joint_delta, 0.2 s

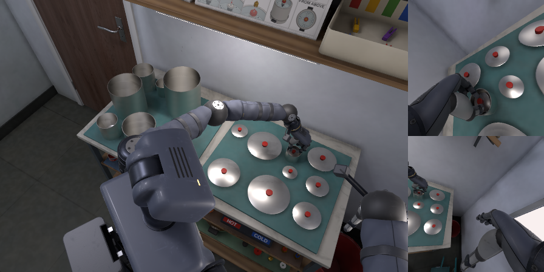R joints -12 137 33 114 110 -57 50, 487 -235 436, 0 0 -100, 100 0 0, 96, tips 15 -12 123, 21 106 124, 4 106 125, -13 107 122, -28 104 102. L joints 80 17 -98 38 110 -48 -35, 720 138 67, -6 8 -99, -67 74 10, 8, tips 16 -29 125, 16 -61 125, 7 -45 63, -10 -43 56, -22 -42 51. Torso joints 729. Base. Camera 8 -252 1113, 31 51 -80, 86 -51 1

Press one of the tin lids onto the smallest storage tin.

R501500500501500500500500 L520525502548490500528501t500500500i500497500m500501503r500503503l501502502 B500500500
